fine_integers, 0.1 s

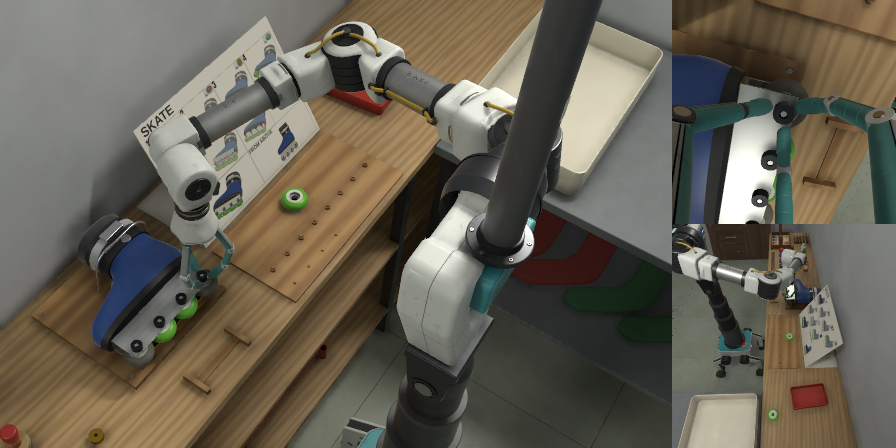R 497 27 96, 0 1 -100, -96 28 0, 27, tips 0 -20 199, 17 11 199, -17 10 200. Base. Camera -178 689 1487, 30 -52 -80, -84 -55 4
49653,2725,9629,-18751,25128,74,2651,0,-1966,19923,1659,1051,19946,-1704,982,19987,0,0,0

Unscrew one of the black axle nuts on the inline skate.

49661,2679,9594,-9688,29853,21,2603,0,-1907,19992,1596,1035,19942,-1694,968,19990,1,-1,0
